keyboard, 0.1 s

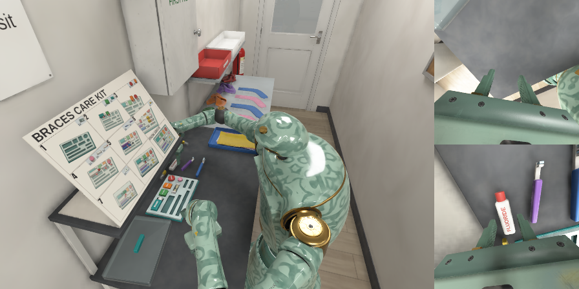R -238 853 974, 1 100 0, 94 -1 -34, 45. L -40 764 411, 2 100 2, 84 -2 53, 50. Base. Camera 887, 0 60 80, 100 0 0

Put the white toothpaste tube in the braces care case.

R> f3 w1
